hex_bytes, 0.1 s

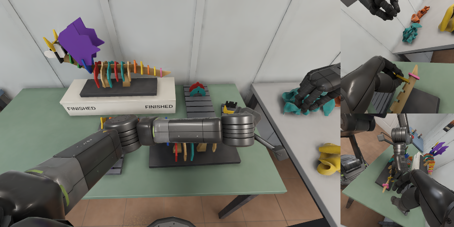R 403 333 323, -5 100 -1, -100 -5 -5, 13, tips 15 33 124, 24 61 126, 6 61 125, -10 40 66, -22 39 60. L 257 457 327, 13 96 24, -65 26 -71, 0, tips 16 -46 122, 26 -57 127, 5 -44 122, -10 -43 56, -22 -42 51. Base. Head 14 46. Camera 1400, -1 74 67, 100 1 0

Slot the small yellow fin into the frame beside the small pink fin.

800800800800800800DD38008008008008008008008008008008008008008008008067FF8028557E6848FFF800800800800800800800800800800800800800800800800800800800800
